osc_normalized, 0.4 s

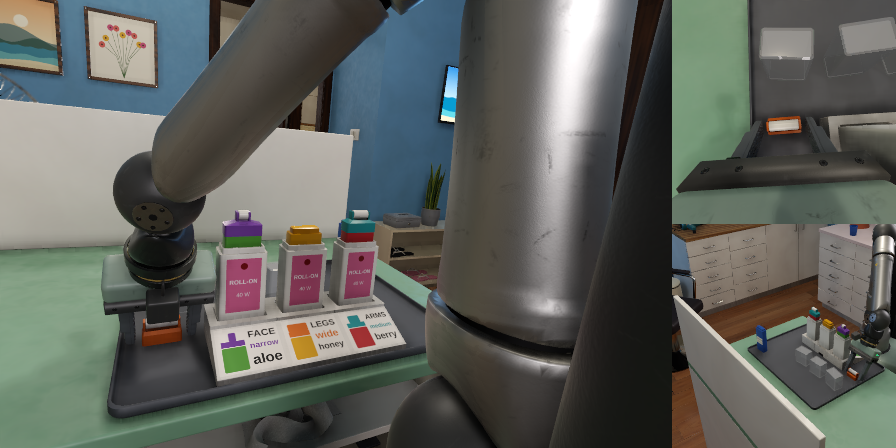R 408 117 23, 47 -10 -88, -19 -98 0, 60. Base. Camera -59 220 277, 76 -61 -22, -61 -79 9

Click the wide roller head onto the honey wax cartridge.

[0.001, 0.001, -0.006, 0.000, 0.000, 0.000, 0.36, 0.000, 0.000, 0.000]
